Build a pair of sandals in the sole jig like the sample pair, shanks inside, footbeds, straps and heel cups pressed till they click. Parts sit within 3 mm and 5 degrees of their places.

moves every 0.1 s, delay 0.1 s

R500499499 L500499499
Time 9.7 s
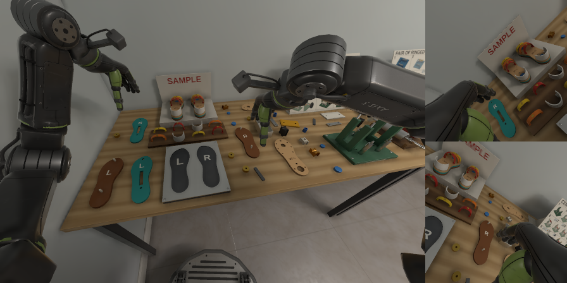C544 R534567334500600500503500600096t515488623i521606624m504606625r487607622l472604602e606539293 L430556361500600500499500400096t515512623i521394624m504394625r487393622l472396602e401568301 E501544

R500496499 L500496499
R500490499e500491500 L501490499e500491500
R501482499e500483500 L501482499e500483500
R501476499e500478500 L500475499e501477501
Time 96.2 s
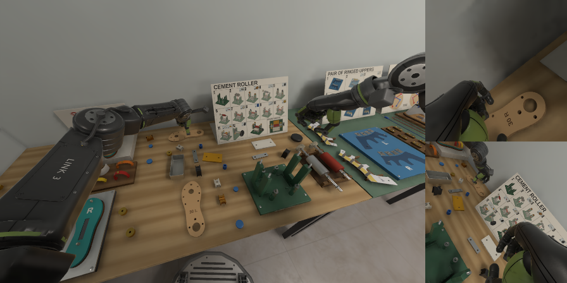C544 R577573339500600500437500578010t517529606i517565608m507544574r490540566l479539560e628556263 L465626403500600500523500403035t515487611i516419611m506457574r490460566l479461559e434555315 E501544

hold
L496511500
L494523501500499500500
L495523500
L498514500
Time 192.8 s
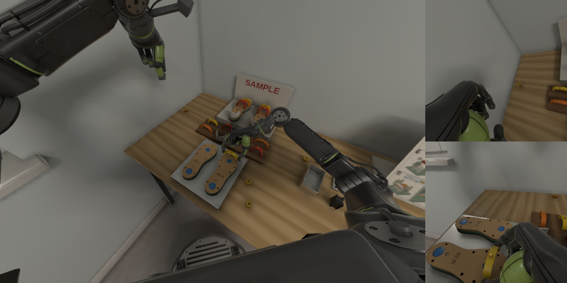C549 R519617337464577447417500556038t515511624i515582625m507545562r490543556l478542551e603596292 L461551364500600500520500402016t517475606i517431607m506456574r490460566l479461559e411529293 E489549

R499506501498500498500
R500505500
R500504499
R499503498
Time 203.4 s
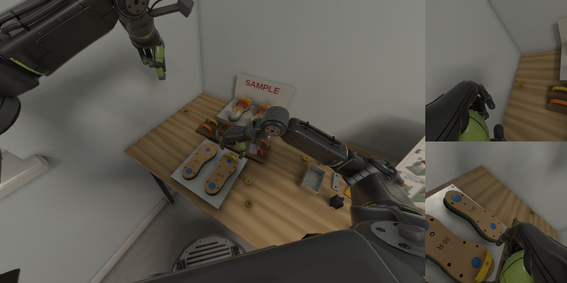C549 R518611338500600501417500556044t515506625i515587626m506544574r490541563l478540558e604588297 L461551364500600500520500402016t517475606i517431607m506456574r490460566l479461559e411529293 E489549

R486497548
R485503552r500499501l500500501
R486505552
R486505552
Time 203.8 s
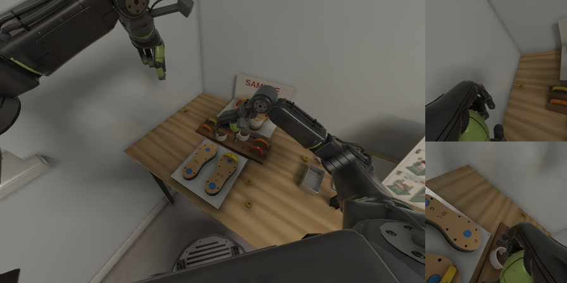C549 R513609357500600499417500556044t515506625i515587626m506544574r490541565l479540559e592587307 L461551364500600500520500402016t517475606i517431607m506456574r490460566l479461559e411529293 E489549

R486505552
R486505553
R486506553
R486506552
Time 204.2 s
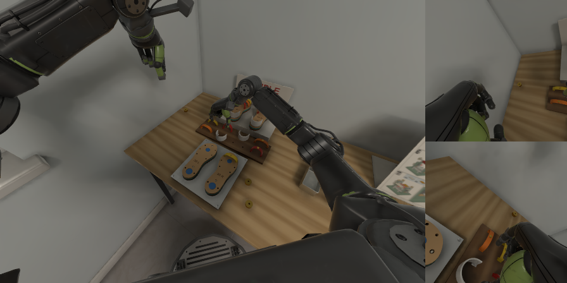C549 R507611381500600499417501555044t515506625i515587626m506544574r490540566l479540560e577585316 L461551364500600500520500402016t517475606i517431607m506456574r490460566l479461559e411529293 E489549

R488508544
R491509533
R496506517
R499502505
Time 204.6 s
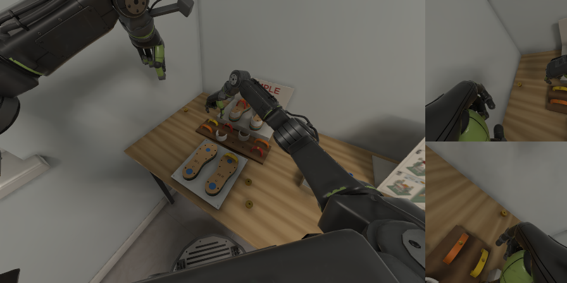C549 R503615400500600499417501555044t515506625i515587626m506544574r490540566l479540560e558576323 L461551364500600500520500402016t517475606i517431607m506456574r490460566l479461559e411529293 E489549

R501500500501500500500
hold
hold
R497509493
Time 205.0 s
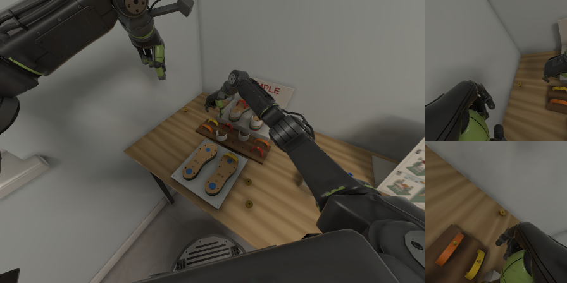C549 R502616401500600500417500555044t515506625i515587626m506544574r490540566l479540560e556576323 L461551364500600500520500402016t517475606i517431607m506456574r490460566l479461559e411529293 E489549

R494518488
R495522491
R498519497
R500515498
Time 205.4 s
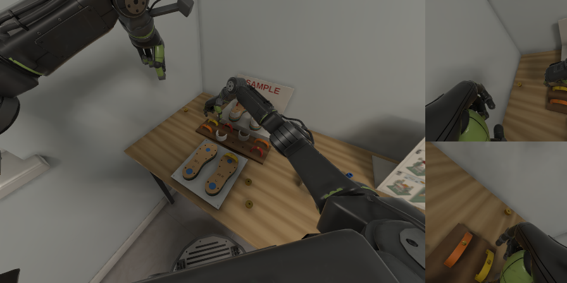C549 R501622399500600500417500555044t515506625i515587626m506544574r490540566l479540560e557580322 L461551364500600500520500402016t517475606i517431607m506456574r490460566l479461559e411529293 E489549

R500510498
R500505499
hold
hold
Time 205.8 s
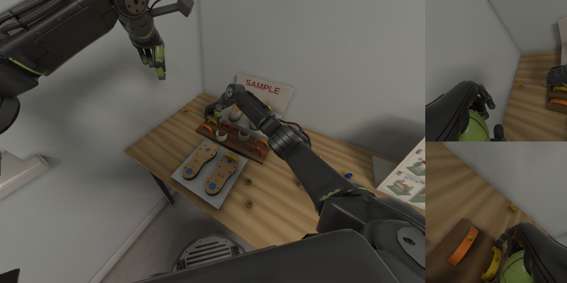C549 R501628399500600500417500555044t515506625i515587626m506544574r490540566l479540560e556583321 L461551364500600500520500402016t517475606i517431607m506456574r490460566l479461559e411529293 E489549

Rt500504500i500495500
Rt500510500i500489500
Rt500510500i500489500
Rt500510500i500489500
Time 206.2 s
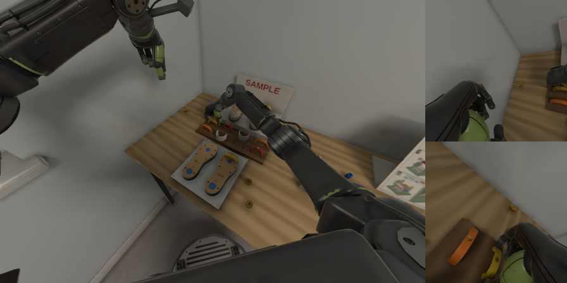C549 R500628399500600500417500555036t515511625i515581626m506544574r490540566l479540560e556583321 L461551364500600500520500402016t517475606i517431607m506456574r490460566l479461559e411529293 E489549

Rt500501500i500498500
Rt500505499i501494499m500500498r500501498l500500498
Rm500500497r500500497
Rt501508499i501492499m500500497l501500497
Rm500500497r500500497
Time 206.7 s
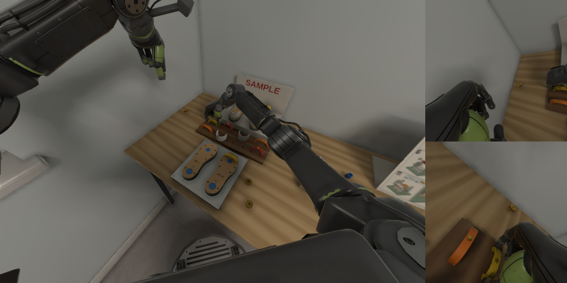C549 R500628399500600500417500555035t515512624i515579625m506544572r490540564l478540558e556582321 L461551364500600500520500402016t517475606i517431607m506456574r490460566l479461559e411529293 E489549

R500497498t501509499i501492499m500500497l501500498
R500494498t501510499i501490499m500500497r500501498l500500498
R500492499t501511499i501489499m500500497r500501497l500500498
R500489498t501512499i501487498m500500497l500500498
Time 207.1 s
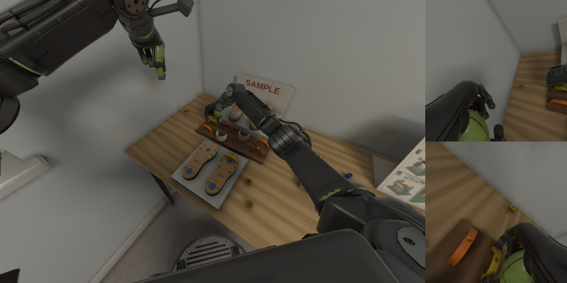C549 R500627399500600500417500555034t515512624i515579625m506544568r490541561l479540555e557582321 L461551364500600500520500402016t517475606i517431607m506456574r490460566l479461559e411529293 E489549

R500481496e506492501
R500473492t500513499m500500497r500501498l500501498
R499474476
R497481458
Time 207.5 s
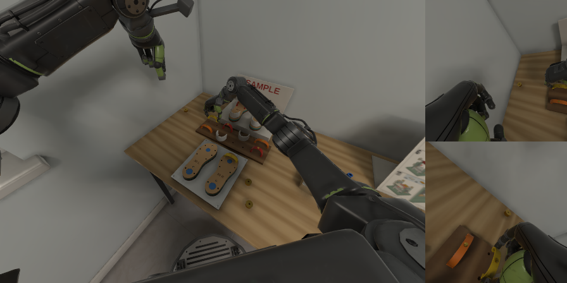C549 R500618396500600500417500556034t515512624i515578625m506544565r490542558l479540553e560580321 L461551364500600500520500402016t517475606i517431607m506456574r490460566l479461559e411529293 E489549

R498489449i501488499m500501498r499501498l500501498
R497493446
R496495445
R496496446
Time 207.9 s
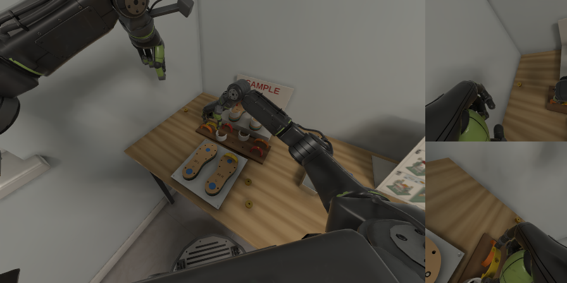C549 R499614375500600501417500556034t515513624i515579625m506545563r490542556l478541551e573586316 L461551364500600500520500402016t517475606i517431607m506456574r490460566l479461559e411529293 E489549

R496496447
R497497451e515505491
R498504466
R499511483
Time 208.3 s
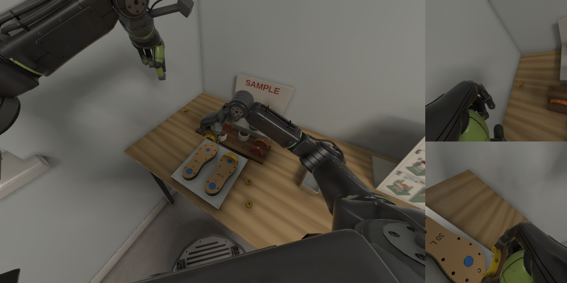C549 R498612354500600501417499555034t515513624i515579625m506545563r490543556l478541551e582591311 L461551364500600500520500402016t517475606i517431607m506456574r490460566l479461559e411529293 E489549

R499508493
R499502498
hold
hold
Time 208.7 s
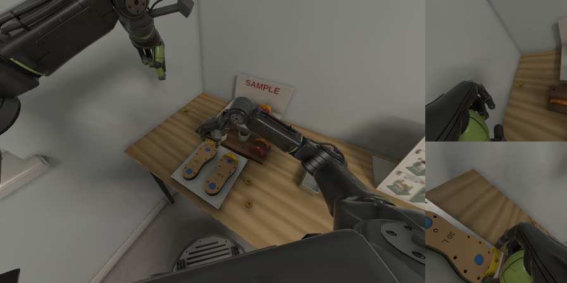C549 R497616351500600500417500555034t515513624i515579625m506545563r490543556l478541551e583592309 L461551364500600500520500402016t517475606i517431607m506456574r490460566l479461559e411529293 E489549

R499503499
R499507499
R499507499500500501500
R499506499
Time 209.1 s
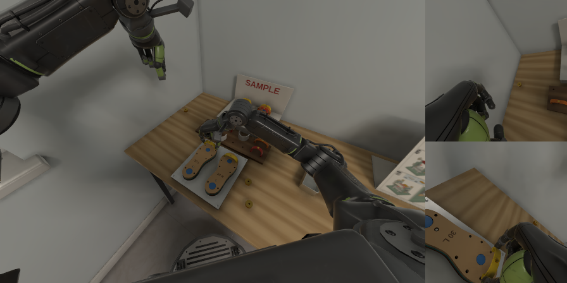C549 R497618351500600500417500555034t515513624i515579625m506545563r490543556l478541551e583593309 L461551364500600500520500402016t517475606i517431607m506456574r490460566l479461559e411529293 E489549

R500506499
R500506499
R500508499
R500509499t502512499
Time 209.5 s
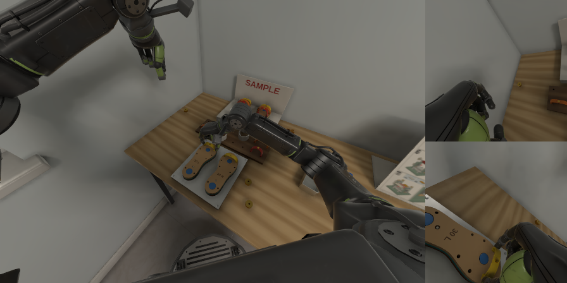C549 R497621351499600500417499555034t515513624i515579625m506545563r490543556l478541551e583595308 L461551364500600500520500402016t517475606i517431607m506456574r490460566l479461559e411529293 E489549

R500510499
R500513499
R500515498t501512499
R501516498t500509499i500493499m500500501r500500501l500500501
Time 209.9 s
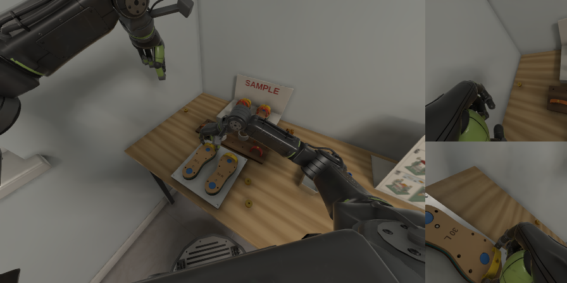C549 R496622352498600501417498555035t515511624i515577625m506545563r490543556l478541551e583595308 L461551365500600500520500402016t517475606i517431607m506456574r490460566l479461559e411530294 E489549

R501516498m500499503r500500502l501500502
R501514498
R501509498
R502503498t501510500i501493500m500500502r500499501l500499501
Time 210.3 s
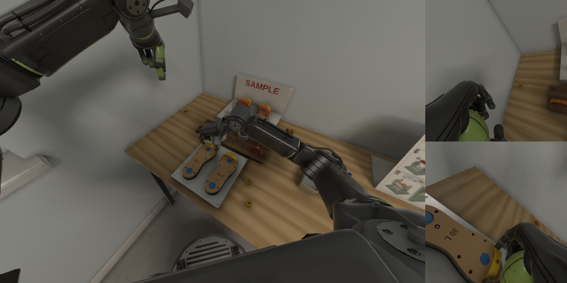C549 R496622352498600501417498555035t514510623i514577625m506544565r490542558l479541553e583596308 L461551365500600500520500402016t517475606i517431607m506456574r490460566l479461559e411530294 E489549

R501499498
R501496498
R501495498
Rt500510500i501489499m500500499
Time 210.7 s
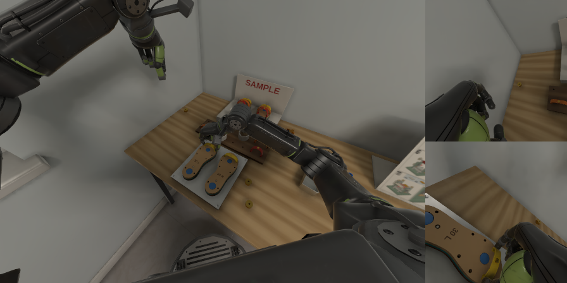C549 R497621351499600500417500555034t515512624i515578625m506544567r490541559l478540553e583595308 L461551364500600500520500402016t517475606i517431607m506456574r490460566l479461559e411529293 E489549

Rt500511499i501487498m500500498r500501499l501501499
Rt500512499i501486498r500501498
Rm500501498l500501498
R500500499
Rt500509500i501490499
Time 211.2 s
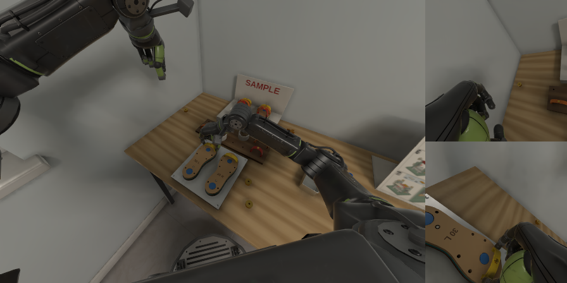C549 R497621351499600500417499555034t515512624i514578625m506544565r490542557l479541552e583595308 L461551364500600500520500402016t517475606i517431607m506456574r490460566l479461559e411529293 E489549

R500500499t500503500i500497500m500499500l500500501
Rt500499500i500501500m500499501r500500501
Rt500497500i500503500l501500501
Rt500495500i500504500
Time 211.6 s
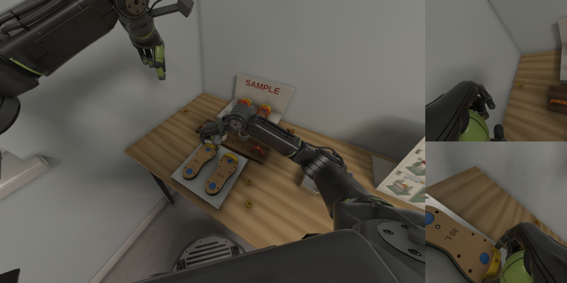C549 R497621351499600500417499555035t514511624i514579626m506544564r490542557l478542552e583595308 L461551364500600500520500402016t517475606i517431607m506456574r490460566l479461559e411529293 E489549

Rt500494500i500508500m500500504r500498503l500500502
Rt501497500i501506500m500500506r500499505l501497503
Rt501500500i501503500m500500506l501498504
Rm500500505r500500504l500499502
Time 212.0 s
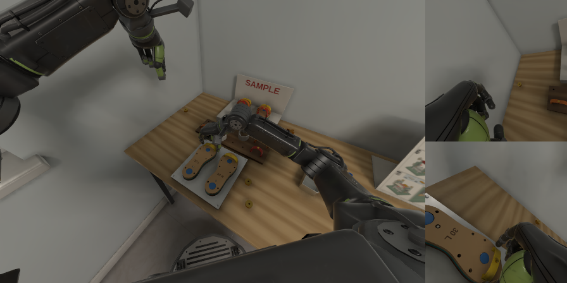C549 R497621351499600500417499555044t514506624i514586626m506544568r490541560l478541554e583595308 L461551364500600500520500402016t517475606i517431607m506456574r490460566l479461559e411529293 E489549

R500497499t500501500l500500502
R500492499t500495500i500505500m500500502r500500502l500500502
R499478500r500500502l501499502
R499468504m500500501l500500502
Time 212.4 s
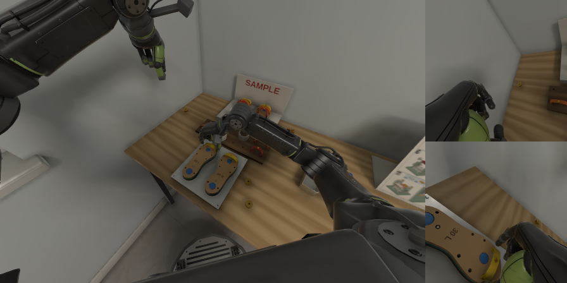C549 R497620351499600500417500555044t515506624i515587626m506544573r490541564l478539557e583594308 L461551364500600500520500402016t517475606i517431607m506456574r490460566l479461559e411529293 E489549

R498478521r500499501
R496493539500500499500l500500501
R495502547
R495503547
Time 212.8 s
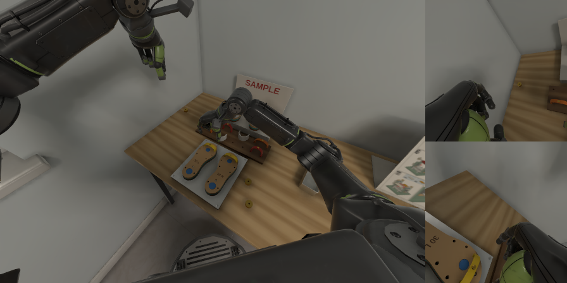C549 R496611360500600500417500555050t515502624i515591626m506544574r490540566l478539559e578589313 L461551364500600500520500402016t517475606i517431607m506456574r490460566l479461559e411529293 E489549

R495503547
R495503545
R496506536
R498508526
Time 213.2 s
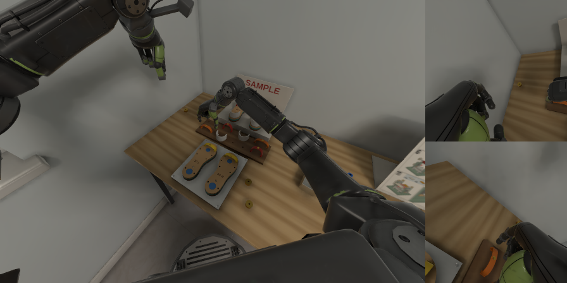C549 R494613381500600499417501555050t515502624i515591626m506544574r490540566l478539560e567584319 L461551364500600500520500402016t517475606i517431607m506456574r490460566l479461559e411529293 E489549

R499505514
R500501504
hold
hold
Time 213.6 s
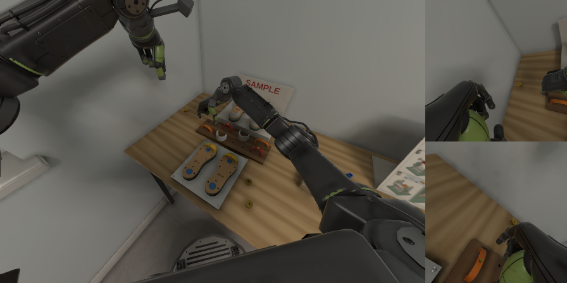C549 R494616389500600499417500555050t515502624i515591626m506544574r490540566l478539560e562583320 L461551364500600500520500402016t517475606i517431607m506456574r490460566l479461559e411529293 E489549

R496508493
R493518489
R495522492
R498519496
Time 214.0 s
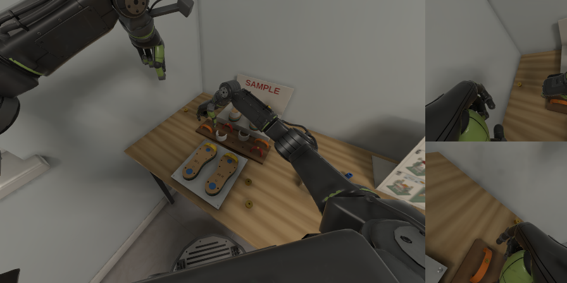C549 R492620386500600500417500556050t515502624i515591626m506544574r490540566l478539560e562585319 L461551364500600500520500402016t517475606i517431607m506456574r490460566l479461559e411529293 E489549

R500515498
R500510499
R500504499
hold
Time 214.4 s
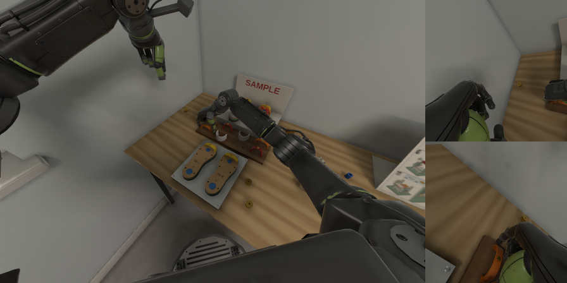C549 R492627386500600500417500556050t515502624i515591626m506544574r490540566l478539560e562589318 L461551364500600500520500402016t517475606i517431607m506456574r490460566l479461559e411529293 E489549

R500499499
Rt500506500i500495500
Rt500512500i500489500
Rt500512500i500489500
